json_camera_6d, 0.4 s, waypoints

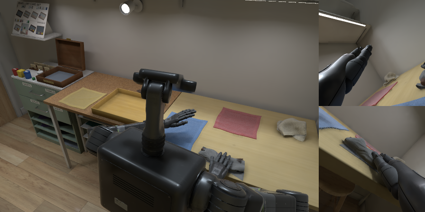R 292 341 1122, 30 46 84, 44 -84 30, 30, tips 55 103 75, 27 144 97, 4 154 102, -18 145 97, -39 122 87. L 162 122 1235, 90 39 19, -43 74 52, 30, tips 56 -104 74, 27 -144 97, 4 -154 102, -17 -145 97, -40 -122 86. Base. Camera 1602, -1 -84 -54
{"right": {"position": [0.292, 0.341, 1.122], "rotation": [-0.848, -0.279, 0.450, 0.440, -0.845, 0.305], "gripper": 0.030, "thumb": [0.055, 0.103, 0.075], "index": [0.027, 0.144, 0.097], "middle": [0.004, 0.154, 0.102], "ring": [-0.018, 0.145, 0.097], "little": [-0.039, 0.122, 0.087]}, "left": {"position": [0.162, 0.122, 1.235], "rotation": [-0.065, 0.547, -0.835, -0.429, 0.740, 0.518], "gripper": 0.030, "thumb": [0.056, -0.104, 0.074], "index": [0.027, -0.144, 0.097], "middle": [0.004, -0.154, 0.102], "ring": [-0.017, -0.145, 0.097], "little": [-0.040, -0.122, 0.086]}, "base": [0.000, 0.000, 0.000]}

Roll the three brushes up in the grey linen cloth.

{"right": {"position": [0.292, 0.341, 1.121], "rotation": [-0.848, -0.281, 0.450, 0.442, -0.843, 0.307], "gripper": 0.029, "thumb": [0.055, 0.104, 0.075], "index": [0.027, 0.144, 0.097], "middle": [0.004, 0.154, 0.102], "ring": [-0.018, 0.144, 0.097], "little": [-0.040, 0.123, 0.085]}, "left": {"position": [0.162, 0.121, 1.235], "rotation": [-0.065, 0.549, -0.833, -0.430, 0.738, 0.520], "gripper": 0.030, "thumb": [0.056, -0.104, 0.074], "index": [0.027, -0.144, 0.096], "middle": [0.004, -0.154, 0.102], "ring": [-0.017, -0.145, 0.097], "little": [-0.040, -0.122, 0.086]}, "base": [0.000, 0.000, 0.000]}
